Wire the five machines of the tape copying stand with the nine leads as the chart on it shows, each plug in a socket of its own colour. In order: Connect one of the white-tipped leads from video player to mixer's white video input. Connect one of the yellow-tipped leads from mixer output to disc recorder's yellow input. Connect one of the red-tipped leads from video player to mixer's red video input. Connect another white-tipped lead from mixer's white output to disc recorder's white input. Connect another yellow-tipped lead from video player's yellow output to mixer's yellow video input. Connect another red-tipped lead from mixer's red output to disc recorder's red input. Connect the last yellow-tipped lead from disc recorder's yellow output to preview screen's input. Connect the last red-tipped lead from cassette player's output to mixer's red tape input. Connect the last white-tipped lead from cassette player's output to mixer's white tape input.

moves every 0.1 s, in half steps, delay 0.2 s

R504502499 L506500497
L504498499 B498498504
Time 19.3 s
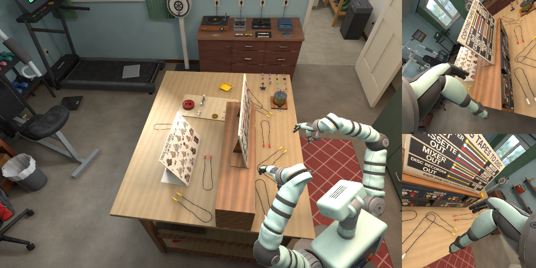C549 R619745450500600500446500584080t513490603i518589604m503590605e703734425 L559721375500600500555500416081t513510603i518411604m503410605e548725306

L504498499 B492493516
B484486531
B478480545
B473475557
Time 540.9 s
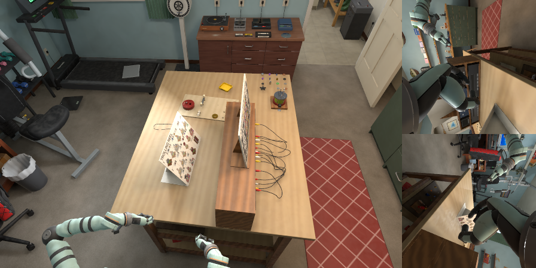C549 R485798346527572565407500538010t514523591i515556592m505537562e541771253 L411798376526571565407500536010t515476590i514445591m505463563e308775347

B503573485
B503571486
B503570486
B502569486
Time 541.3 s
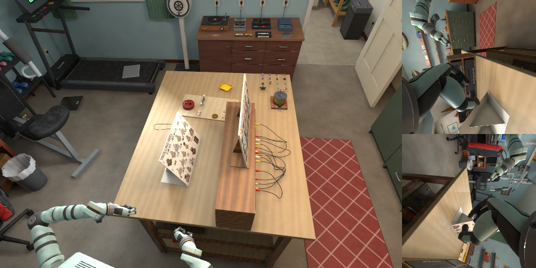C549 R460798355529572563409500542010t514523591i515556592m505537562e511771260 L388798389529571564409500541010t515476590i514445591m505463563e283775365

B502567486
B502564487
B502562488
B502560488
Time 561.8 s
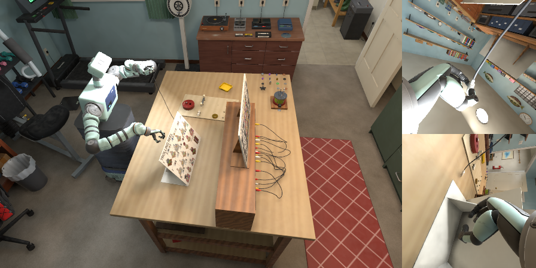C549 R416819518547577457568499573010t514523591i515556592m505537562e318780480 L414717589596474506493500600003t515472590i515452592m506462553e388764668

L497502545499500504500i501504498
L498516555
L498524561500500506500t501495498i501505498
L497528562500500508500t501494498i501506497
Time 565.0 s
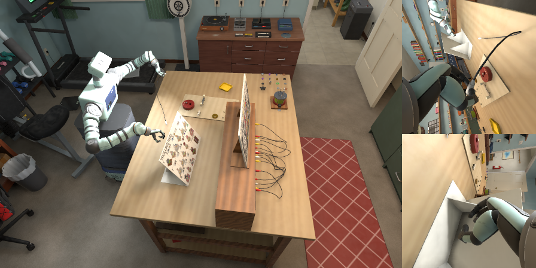C549 R416819518547577457568500574010t514523591i515556592m505537562e318780480 L411797681570571504494501600003t515472590i515452591m506462553e333805739

hold
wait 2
L499498499
hold
hold
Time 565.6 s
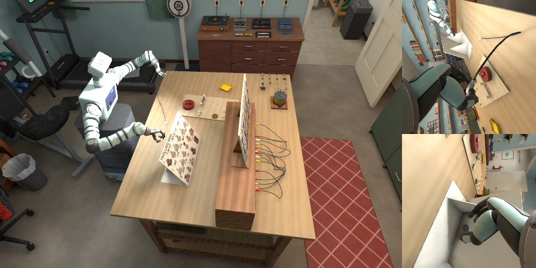C549 R416819518547577457568500574010t514523591i515556592m505537562e318780480 L412797681570571504495500600003t515472590i516452591m506462553e333804739

hold
R497498511500502500500
R497500528500504500500
R497504551500510503500
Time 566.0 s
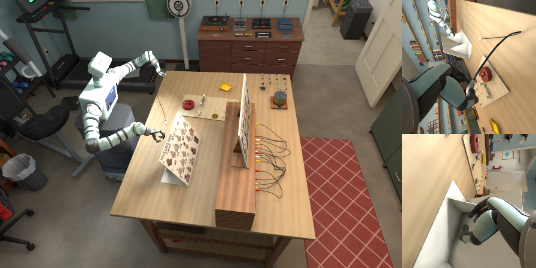C549 R416819518547577457568500573010t514523591i515556592m505537562e318780480 L412797681570571504495500600003t515472590i516452591m506462553e333804739

R496508571501516501500
R495508586501518501500
R493508596501520501500
R495508600501520501500
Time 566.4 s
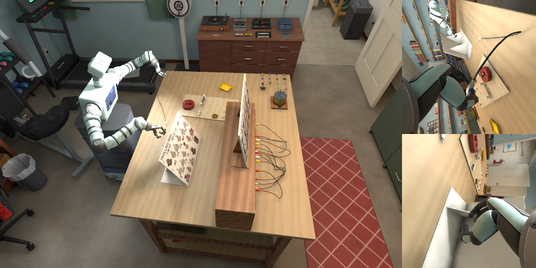C549 R415821531542578454574500567010t514523591i515556592m505537562e325784483 L412797681570571504495500600003t515472590i516452591m506462553e333804739

R495510603503520503500
R495510600503522503500
R493510599503522500500
R493510599503522500500
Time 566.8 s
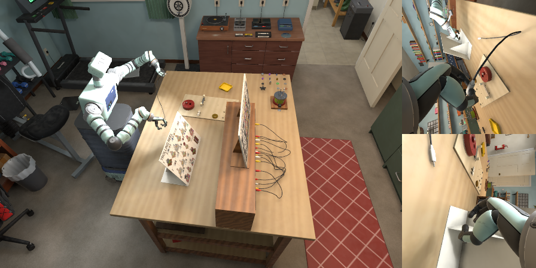C549 R414824553532580449584500554010t514523591i515556592m505537562e343793495 L412797681570571504495500600003t515472590i516452591m506462553e333804739

R493510599501520501500
R493514593501520501500
R495520583503518500500e537512589
R494528562503512500500
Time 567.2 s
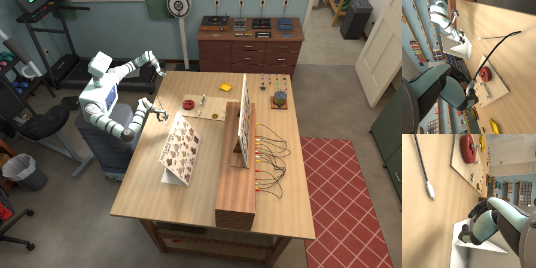C549 R413827575523581446592501540010t514523591i515556592m505537562e359799516 L412797681570571504495500600003t515472590i516452591m506462553e333804739

R494538540503508500500
R496546518
R497546506
R499532499500500500500
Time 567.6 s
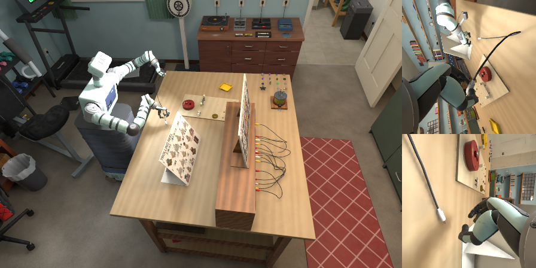C549 R412835588517582445595501531010t514523591i515556592m505537562e365802531 L412797681570571504495500600003t515472590i516452591m506462553e333804739

R497518497
R496508499
hold
hold
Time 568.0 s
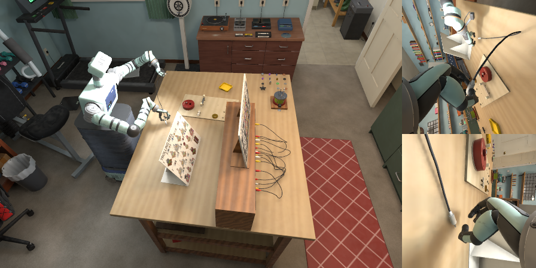C549 R412842588517582445595501531010t514523591i515556592m505537562e364806533 L412797681570571504495500600003t515472590i516452591m506462553e333804739

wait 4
R499496496
hold
R497498497
hold
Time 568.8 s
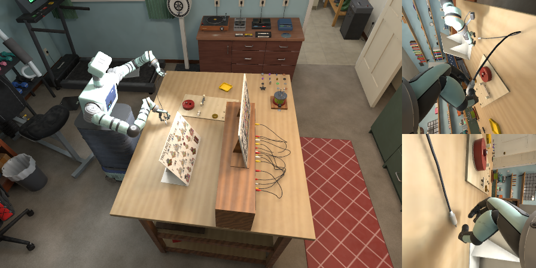C549 R412842588517582445595501531010t514523591i515556592m505537562e363807532 L412797681570571504495500600003t515472590i516452591m506462553e333804739

hold
R496502501501502499500
R494508503
R491518503500504500500
R491526503500504500500
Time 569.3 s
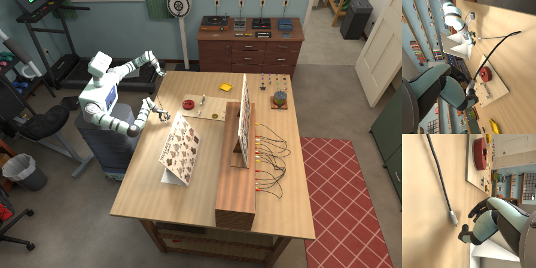C549 R412843588517582445595500530010t514523591i515556592m505537562e363807532 L412797681570571504495500600003t515472590i516452591m506462553e333804739

R493526501
R496522501501502499500
R496514501
R496508499
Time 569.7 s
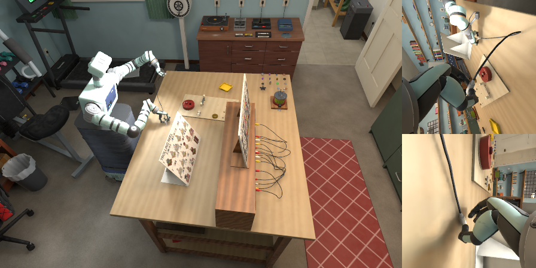C549 R411848589516582445596500528010t514523591i515556592m505537562e362810534 L412797681570571504495500600003t515472590i516452591m506462553e333804739

hold
R499498499
R499498499
hold
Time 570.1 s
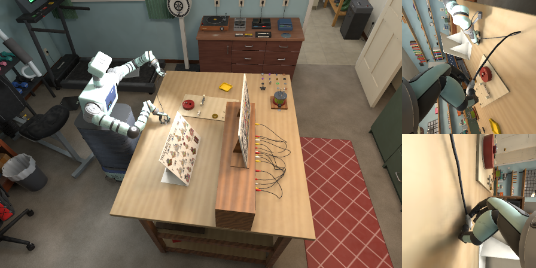C549 R411851589516582445596500528010t514523591i515556592m505537562e362812534 L412797681570571504495500600003t515472590i516452591m506462553e333804739

Rt501502500i500497500
Rt500505500i500495500
hold
Ri500495500
Ri501495500 Lt500496499
Ri500497500
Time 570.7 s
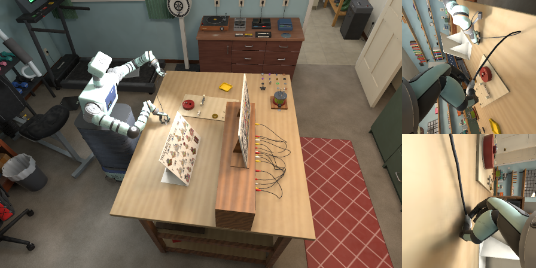C549 R411851589516582445596500528004t514527591i515552592m505537562e362812534 L412797681570571504495500600003t515472590i516452591m506462553e333804739

Rt501500498i501497498
Rt501504496i501494496m500500497
Rt501508495i501492495
Rt501505498i501496498
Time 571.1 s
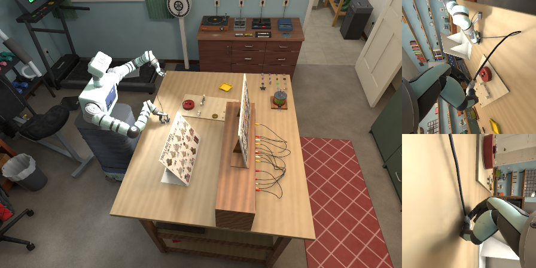C549 R411851589516582445596500528003t514527590i515549591m505537562e362812534 L412797681570571504495500600003t515473591i516452591m506462553e333804739

Rt500502500i500498500m500500497
Ri500498499
Rt500504499i500496499m500500497
Rm500500497 L497496497
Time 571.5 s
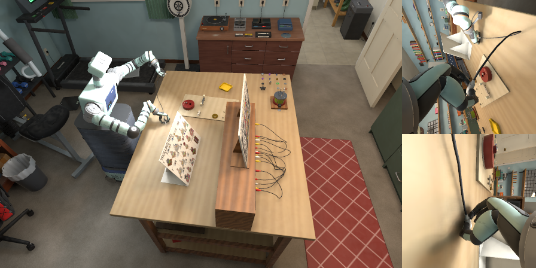C549 R411851589516582445596500528003t515528590i515549591m505537558e362812534 L412797681570571504495500600003t515472591i516452591m506462553e333804739

R499494499i501496499 L497496486500502500500
R499486499m500500498 L496496473500504500500
R497474497m500501498e506486500 L493496450500506500500
R496462499e508480500 L492496429500508500500e540492486
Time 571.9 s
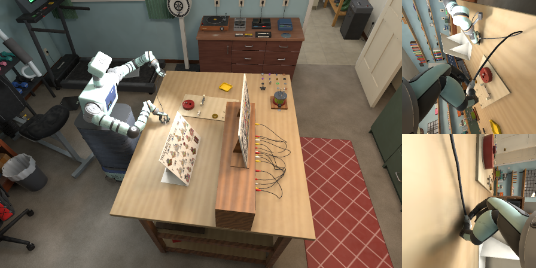C549 R411851589516582445596500528002t515528590i515549592m505537555e362812534 L412797679570571503496500600003t515472591i516452591m506462553e334803739

R497448497 L492496412499510499500t500495498i501505497e553492479
R497438497500498500500 L493496401499514499500t500494498i501506497e563490472
R494436491497492500500 L491494397500514500500t500493497i501507496e571492464
R492438483497484500500 L491494399500514500500t500492497i501508496
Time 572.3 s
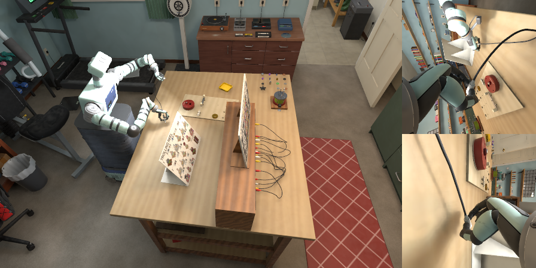C549 R411842589516582445596500528003t515528590i516548592m505538553e363808534 L411797663570571499502500600003t515472591i516452591m506462553e342801736

R486446474497476500500i500495498 L490496409499512499500t501491496i502509495
R483452469496472499500t501505498 L491496422497510500500t501490495i502510494
R483456466494468497500t501506498i501494497 L492494443497508500500
R482460464494466497500t501507497i502493496 L495494466499506499500
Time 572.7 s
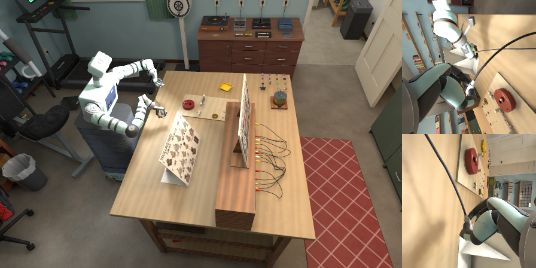C549 R409829585525581447591500542003t515528590i515548592m505538553e363801527 L409797642570571493511499599002t514472590i517452592m506462553e357799728

R482460464497466497500t501508497i502492496 L496496484t501492496i501508495
R482460464497466497500t501509496i502491495 Lt501495498i501506497
R483460463496466499500t501510495i501490494 Lt500496498i501505497
R483460463496466499500t501510496
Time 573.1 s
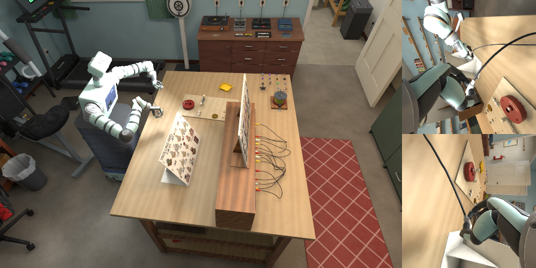C549 R406820577540578453577499564002t515528590i517548592m505538553e358796513 L409797636570571490514500599003t514472590i515452591m506462553e362799723

R482460464496466496500
R482460464497466494500
R483460463499466496500
R483460463497466497500
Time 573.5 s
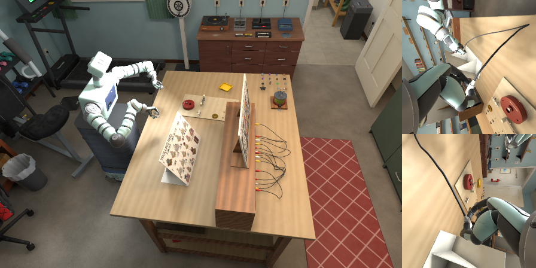C549 R403812570554575463557500582002t514529590i518548592m505538553e348790499 L409797636570571490514500599003t514473590i515452591m506462553e362799723

R483460463497466497500
R482460464499466496500
R485464467500468497500
R488468473500474497500
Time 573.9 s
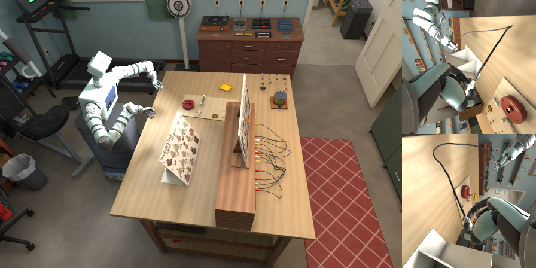C549 R400803562564573477533501594001t514529590i518548592m505538553e334783487 L409797636570571490514500599003t514473590i515452591m506462553e362799723

R492476480500482497500
R494486489500488497500t503506498i499493496
R497492494t503503499i499495497m500500499
hold
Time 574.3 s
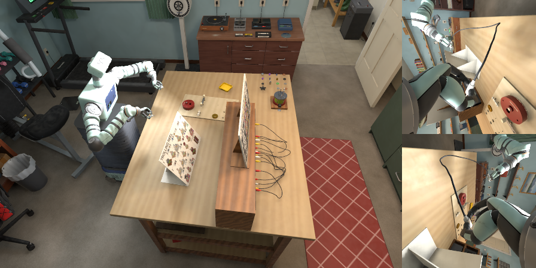C549 R398798557570571489516500599001t514529590i518548592m505538553e323777482 L409797636570571490514500599003t514473590i515452591m506462553e362799723

Ri500496498
Rt500505498
hold
hold
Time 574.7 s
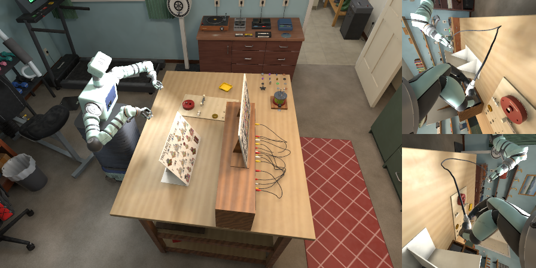C549 R398797557570571490515500599003t517527591i515548592m505538552e321776481 L409797636570571490514500599003t514473590i515452591m506462553e362799723

hold
R497498503
hold
hold
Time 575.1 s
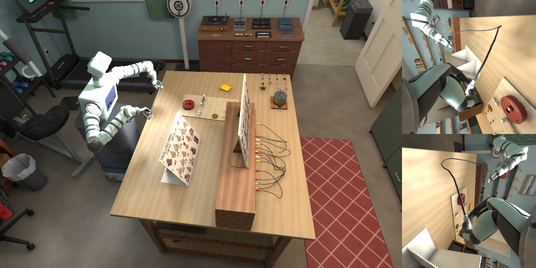C549 R398797557570571490515500599003t516528591i515548592m505538552e321776481 L409797636570571490514500599003t514473590i515452591m506462553e362799723

hold
hold
Le500486506
Le493452521
L497498500e486424531
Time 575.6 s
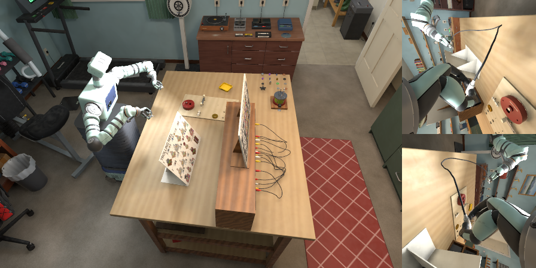C549 R397797557570571490515500599003t516528591i515548592m505538552e322776482 L409797636570571490514500599003t514473590i515452591m506462553e362799723

Lt501495498e483420528
Lt501493498i501506497e483422520
Rt499505498m500500501 Lt501492497i501507496e484426513
Le487440507
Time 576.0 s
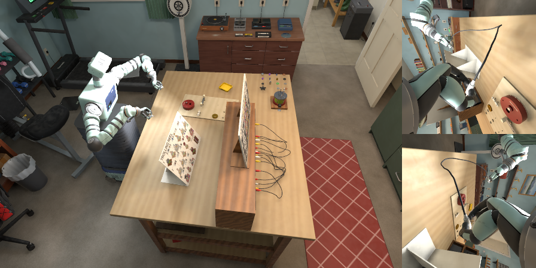C549 R397797557570571490515500599003t516528591i515548592m505538552e322776481 L409797636570571490514500599003t514473590i515452591m506462553e360785728

Lt501490496i502509495
Lt501493497i502506496
L499498501t500496498i501504497
hold
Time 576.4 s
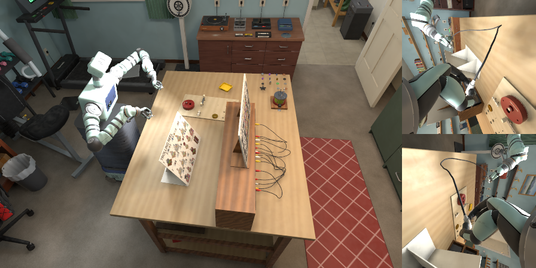C549 R397797557570571490515500599003t515528591i515548592m505538553e322776481 L409797636570571490514500599002t515472591i516452592m506462553e357772730

hold
hold
B499497501
B497494503
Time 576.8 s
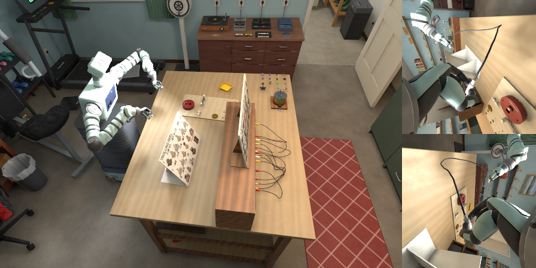C549 R398797557570571490515500599003t515528591i515548592m505538553e322776481 L409797636570571490514500599003t515472590i516452591m506462553e357772730

B495490506
B494487507
B493484509
B492480511
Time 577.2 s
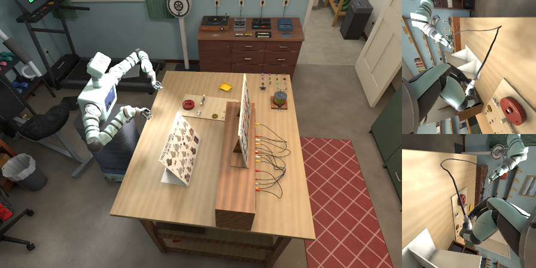C549 R396797556570571490513500599003t515528591i515548592m505538553e321776480 L407797635570571491513500599003t515472590i516452591m506462553e354772729

B490477512
B488474514
B487471516
B486467518
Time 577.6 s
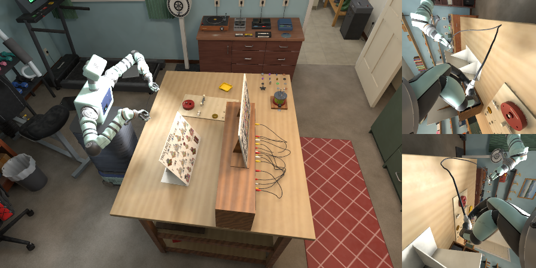C549 R393798551570571493510500600003t515528591i515548592m505538553e321776473 L401797630570571493509500600003t515472590i516452591m506462553e345772723

B485464519
B483462521
B482459522
B481456524
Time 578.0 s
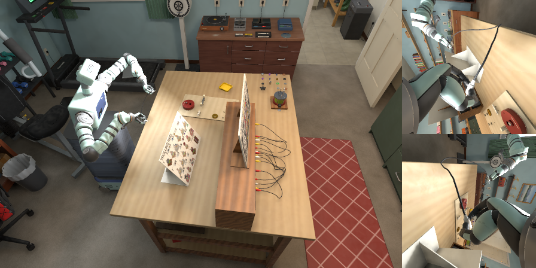C549 R388797544571571497504500600003t515528591i515548592m505538553e320776462 L391797623571571497504500600003t515472590i516452591m506462553e331772713

B480453525
B479451526
B478449528
B478447529
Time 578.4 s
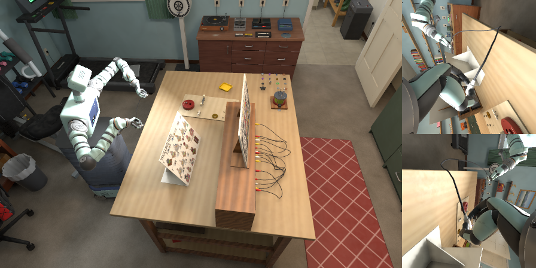C549 R382797533571571502497500600003t515528591i515548592m505538553e321776447 L379797613571571502496500600003t515472590i516452591m506462553e313772698

Rt499504498i501495497 B477444530
B476442531
B475440532
B474439533
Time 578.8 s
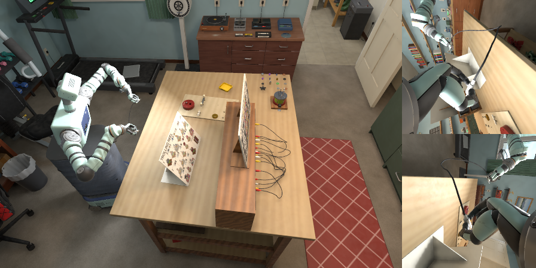C549 R376797520570571509487500599003t515528591i515548592m505538553e322776429 L365797599570571509487500599003t515472590i516452591m506462553e292772679

B474438534
B473436535
B473435535
B473434535
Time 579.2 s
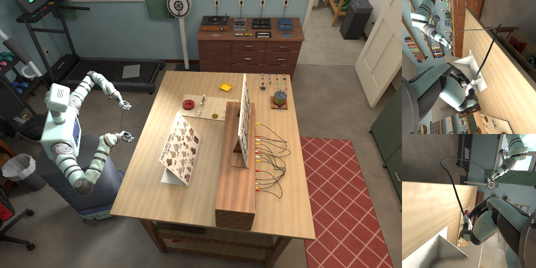C549 R370797505569571516477500597003t514527591i515548592m505538553e327776409 L351797582569571516477500597003t515472590i516452591m506462553e271772654

B472432536
B472432537
B472432537
B471432537
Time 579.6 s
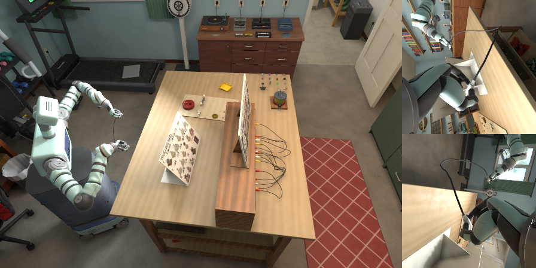C549 R366797487566571524466500594003t514527591i515548592m505538553e333776387 L339797562566571524466500594003t515472590i516452591m506462553e251772625

B471431537
B472431537
B472432537
B471432537
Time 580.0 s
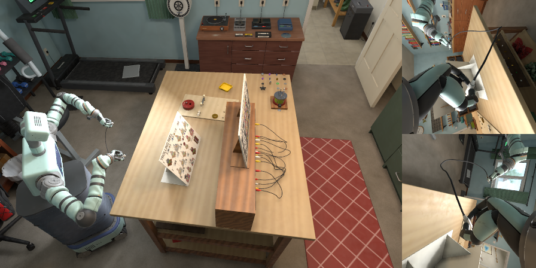C549 R363797469563571531456500590003t514527591i515548592m505538553e343776366 L328797540563571531455500589003t515472590i516452591m506462553e233772592

B472433536
B472433536
B473434535
B473435535
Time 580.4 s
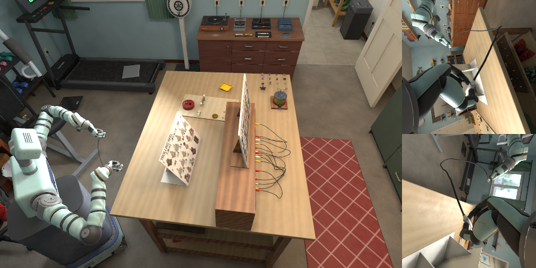C549 R363797451559571538446500584003t514527591i515548592m505538553e354777346 L320797517559571538445500584003t515472590i516452591m506462553e220772559

B473436534
B474438534
B475440533
B476441532
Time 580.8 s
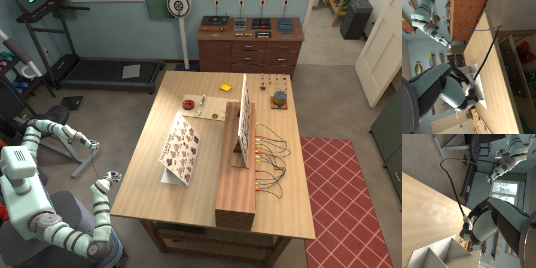C549 R365797433555571544437500578003t514527591i515548592m505538553e368777328 L315797495555571545437500577003t515472590i516452591m506462553e211772525

B476443531
B477445529
B478447528
B478450527
